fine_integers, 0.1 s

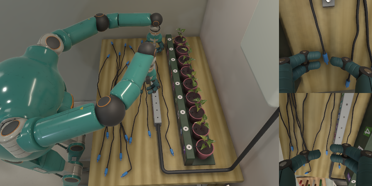R 508 47 175, -2 -5 -100, 99 17 -3, 18, tips 0 -18 129, 12 17 131, -12 17 131. L 585 489 26, -3 5 -100, -99 14 3, 18, tips 0 18 129, 12 -17 130, -12 -17 130. Base. Camera 462 -614 1009, 2 62 -78, 100 -4 -1
50837,4731,17514,20135,23906,-778,1778,0,-1807,12947,1151,1672,13054,-1152,1691,13063,58482,48878,2585,-20553,23575,829,1796,0,1794,12922,1151,-1703,13009,-1152,-1720,13036,0,0,0

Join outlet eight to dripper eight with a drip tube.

50810,4711,17504,20133,23905,-786,1760,0,-1774,12942,1151,1686,13098,-1151,1725,13106,58473,48775,1685,-21578,22672,838,1787,0,1761,12843,1152,-1728,13017,-1152,-1734,13028,8,1,0
